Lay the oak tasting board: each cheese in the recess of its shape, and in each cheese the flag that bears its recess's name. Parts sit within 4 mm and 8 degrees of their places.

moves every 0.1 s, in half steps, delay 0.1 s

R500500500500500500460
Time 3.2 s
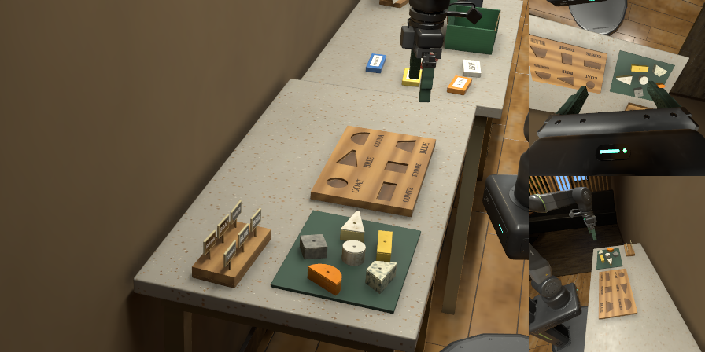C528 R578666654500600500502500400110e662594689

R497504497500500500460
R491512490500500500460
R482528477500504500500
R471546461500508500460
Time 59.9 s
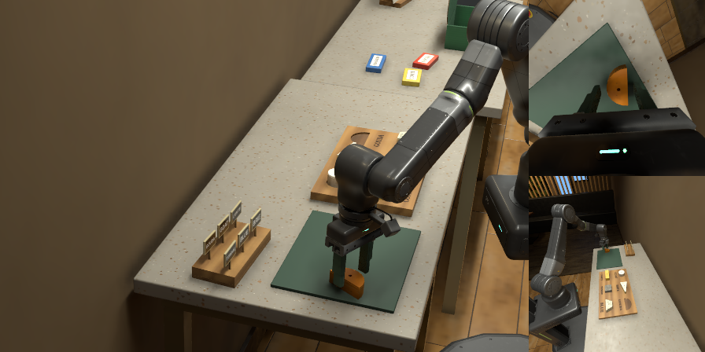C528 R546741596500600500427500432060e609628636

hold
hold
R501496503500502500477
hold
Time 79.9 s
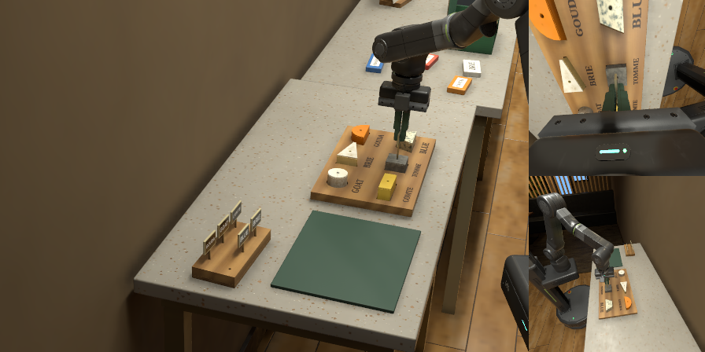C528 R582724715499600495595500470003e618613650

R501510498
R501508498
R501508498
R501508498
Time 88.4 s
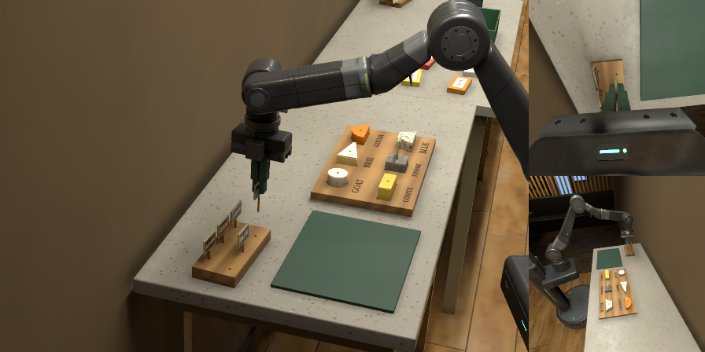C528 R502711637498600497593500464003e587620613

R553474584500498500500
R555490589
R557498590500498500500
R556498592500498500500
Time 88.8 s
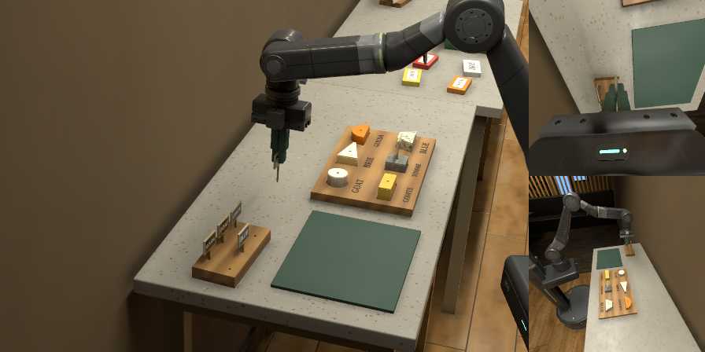C528 R513706655498600496594500465003e594616621

R557498590500496500500
R557498590
R557498590
R557498590500498500500
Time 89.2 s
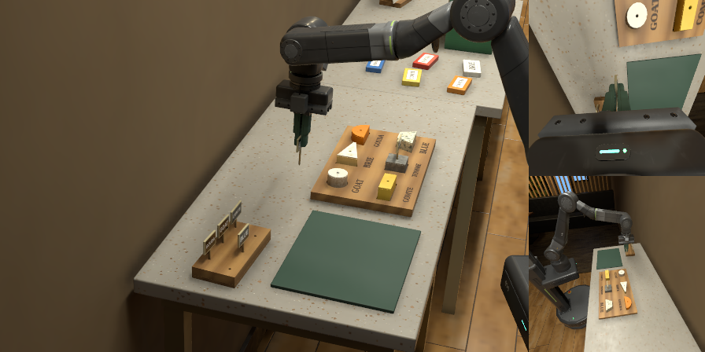C528 R525706675498600496594500467003e599615629

R557498590
R557498590500498500500
R557498590
R555498589503498499500
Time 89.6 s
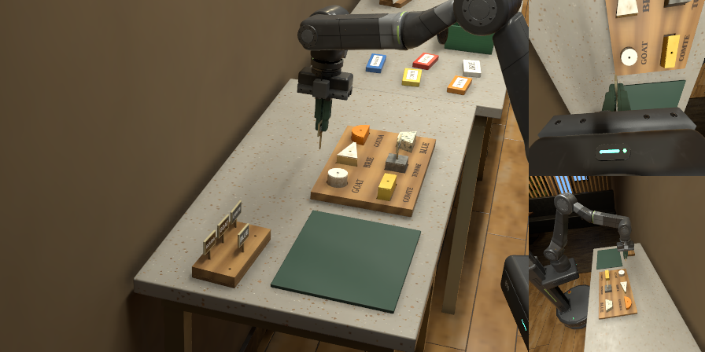C528 R537706694498600495595500468003e602616639

R556500587503496499500
R556504587
R553520584500498500500
R547538572
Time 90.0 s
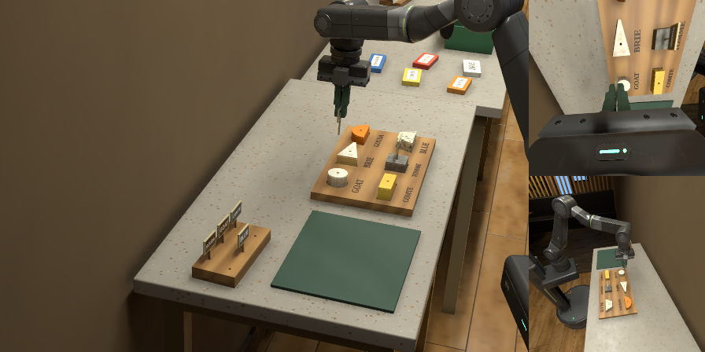C528 R549707714499600496595500470003e605619649

R533554549
R519558528
R509546510
R504530500
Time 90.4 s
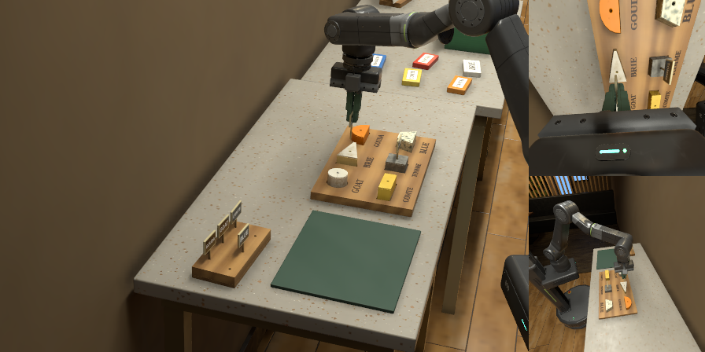C528 R555719723499600495596500471003e604624656

R503512497
hold
hold
R501498498
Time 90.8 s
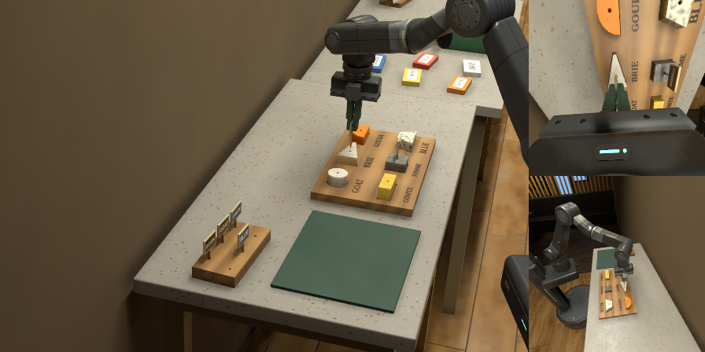C528 R555721723499600496596500470003e603625656

R500502500
R502506501
R503508499
R503508499502500501500
R501510498
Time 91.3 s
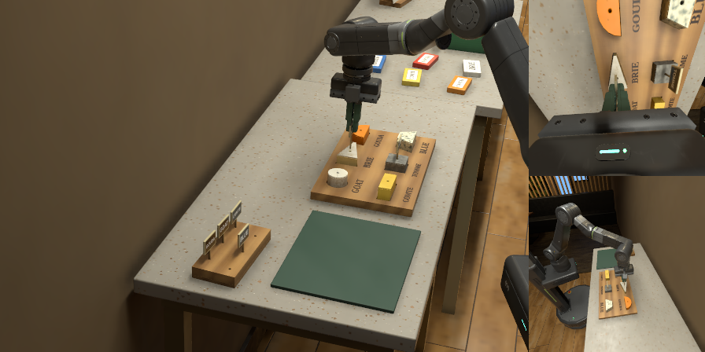C528 R555723724499600496596500470003e603625656

R501510498
R503510497
R503508497
R503508499
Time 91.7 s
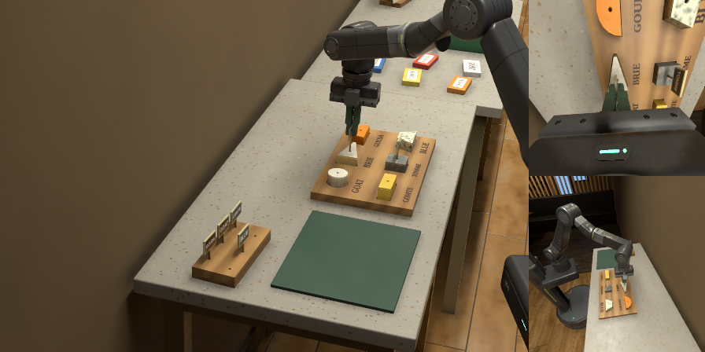C528 R555726724499600496596500471003e602626657

R501508498
R501508498
R501506498
R503504499
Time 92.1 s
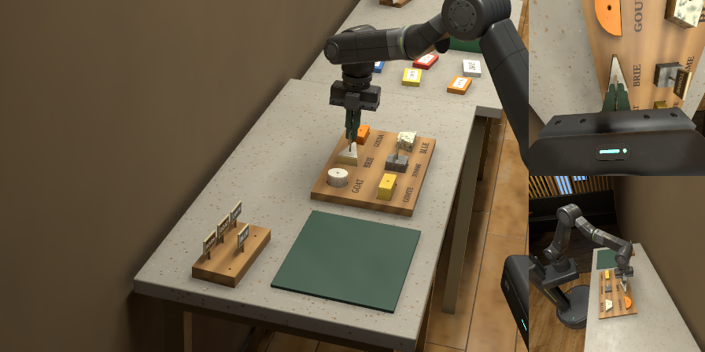C528 R555728724499600496596500470003e602627657

hold
hold
R503498499500500500521
hold
hold
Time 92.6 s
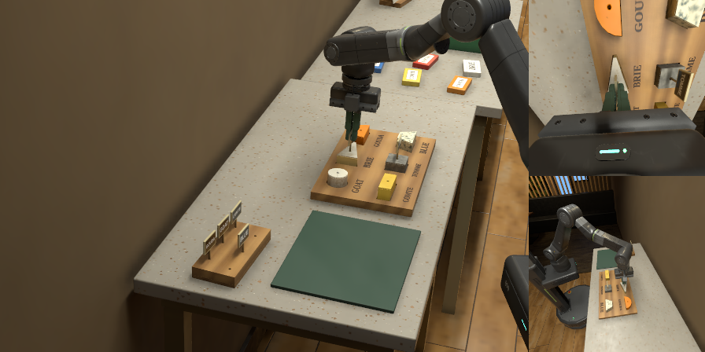C528 R555728724499600496596500470003e602627657

hold
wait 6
R502498496
hold
hold
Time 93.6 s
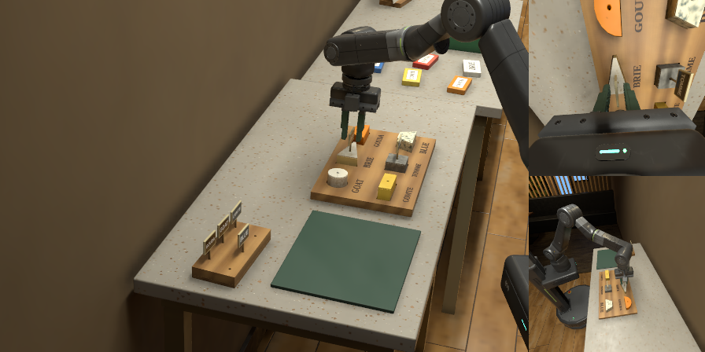C528 R555728724499600496596500470024e602627657

hold
R501486498
R502470496
R501446494
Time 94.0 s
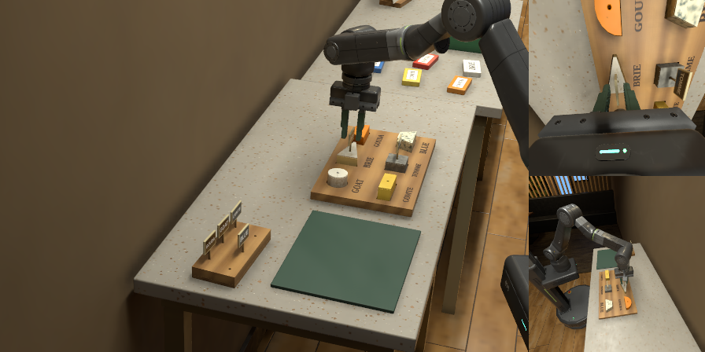C528 R555726723499600496596500470024e602626657

R495432487
R473440460
R453458432
R440478416500502500500
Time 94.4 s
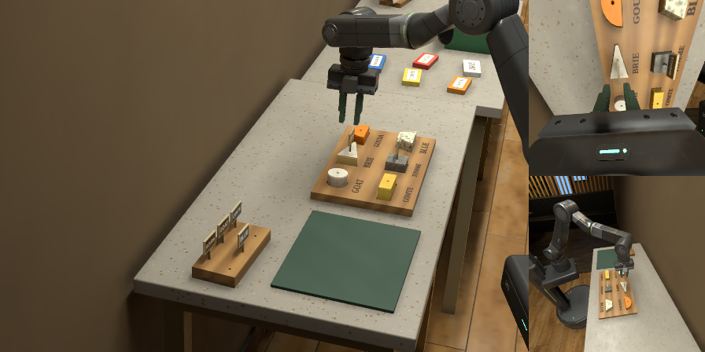C528 R549714716499600496596500470024e603621650

R440490411
R440498411
R437498412500502500500
R438498410
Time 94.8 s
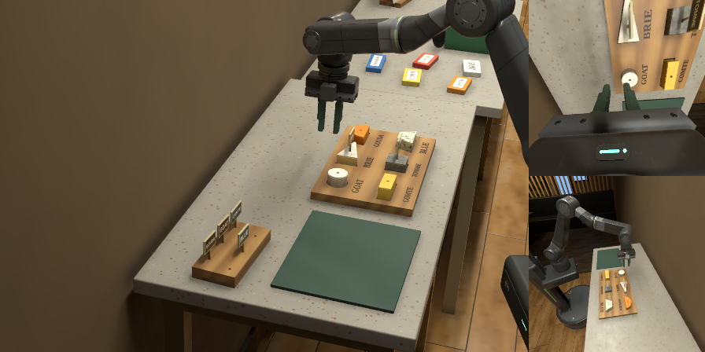C528 R536713697499600497595500469024e599619640

R438500410500502500500
R440498411
R439498413499502502500
R440498411499502502500
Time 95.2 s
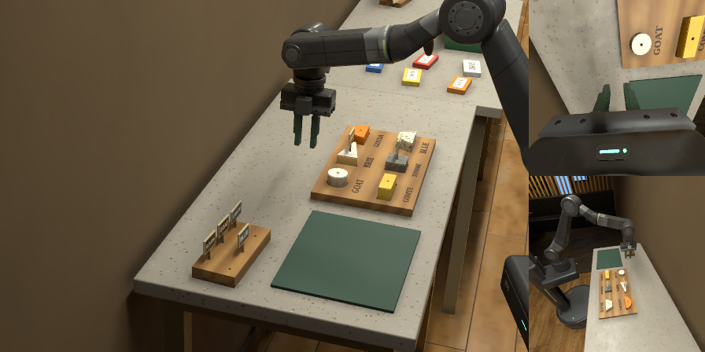C528 R522713679499600497595500468024e593619631

R438498410500502500500
R438498410500502500500
R437500412
R439498413499502502500
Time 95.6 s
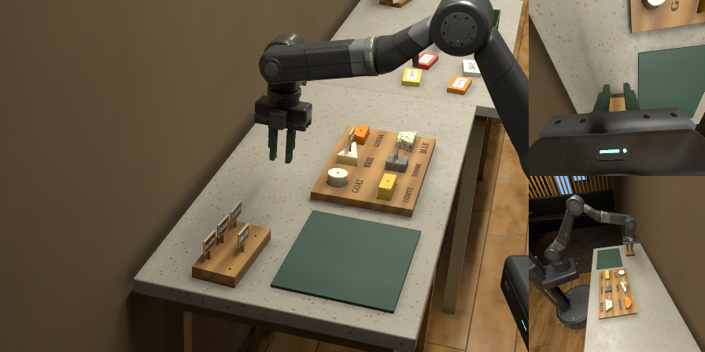C528 R508713660499600497594500466024e587622623

R440498411499504502500
R440500411
R439500413500502500500
R439504413
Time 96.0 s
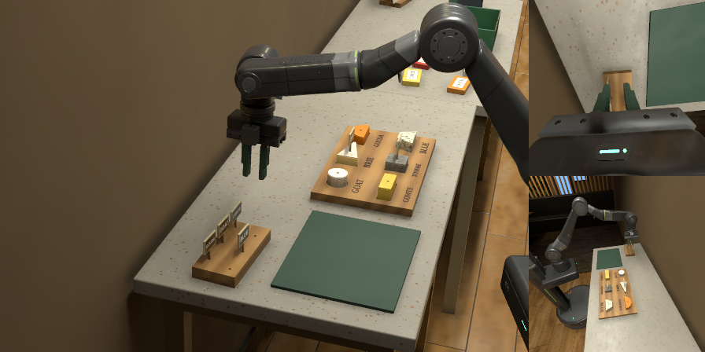C528 R495713642499600497593500464024e580627614

R442512417
R455526433
R468536454
R484534476
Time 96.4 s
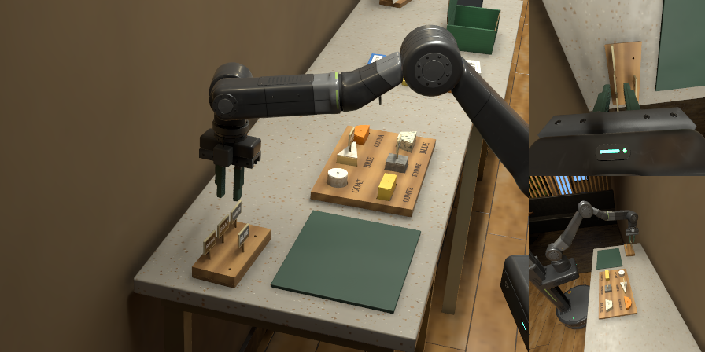C528 R484719627499600497593500464024e572635608

R495526491
R501512498
hold
hold
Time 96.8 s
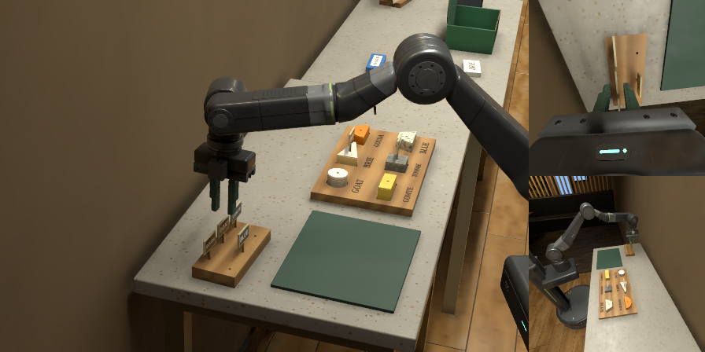C528 R483722626499600497593500464024e571637607

hold
hold
R502498501
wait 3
R502510501500502500500
R502524501
R503538499
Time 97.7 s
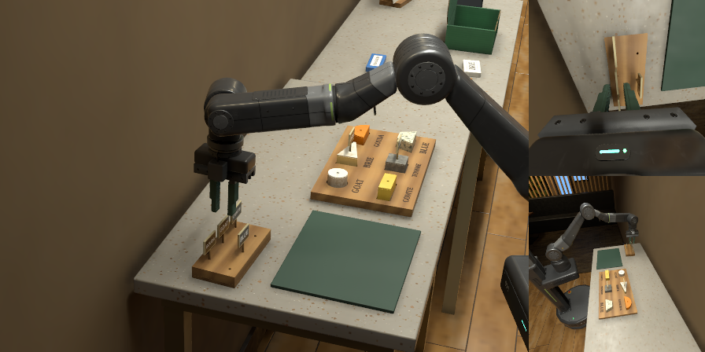C528 R483725626499600497593500463024e570638607

R503544497
R503536497
R501522498
hold
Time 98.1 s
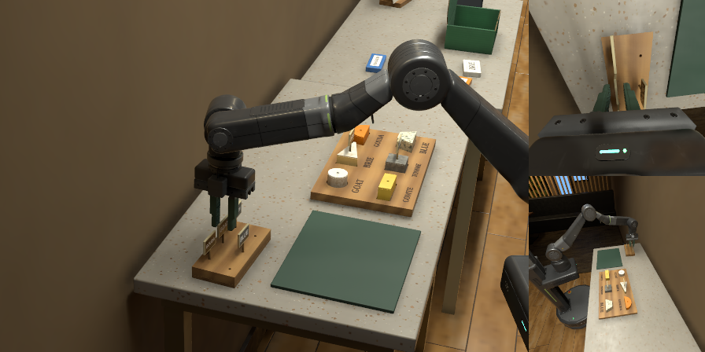C528 R483732626499600497593500463024e568640607

R502502501
R502498501500500500476
hold
hold
hold
